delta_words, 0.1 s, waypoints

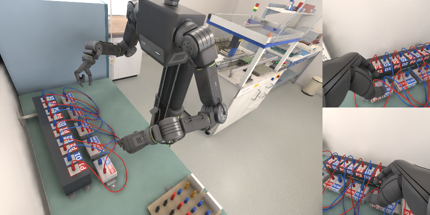R -290 528 724, 38 79 -48, -79 0 -61, 14, tips 13 21 104, 13 58 105, 6 37 62, -8 34 55, -18 33 50. L -43 527 406, -38 79 49, 79 0 61, 14, tips 13 -21 104, 13 -58 105, 5 -36 62, -9 -34 55, -18 -33 50. Base. Camera 743, 12 64 76, 98 -18 0

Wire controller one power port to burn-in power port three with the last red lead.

done
